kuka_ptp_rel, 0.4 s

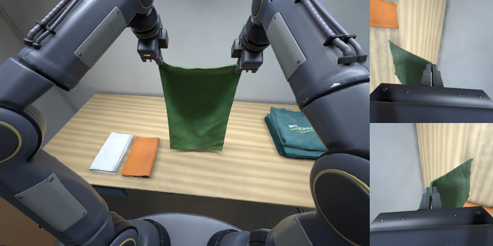R joints -74 27 -69 63 0 74 -82, 524 -124 1305, 58 0 -82, -82 -1 -58, 3. L joints -20 17 19 59 -40 85 -63, 523 143 1323, 58 0 -82, 82 1 58, 3. Torso joints 499. Base. Head 6 46. Camera 53 9 1514, 69 7 -72, 10 -99 0

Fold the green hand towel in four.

R: PTP_REL {A1 3.17, A2 1.28, A3 1.73, A4 1.99, A5 1.27, A6 -5.05, A7 -0.42}
R: GRIP(0.0)
L: PTP_REL {A1 1.56, A2 1.33, A3 -0.49, A4 1.12, A5 -0.07, A6 -4.14, A7 -0.51}
L: GRIP(0.0)
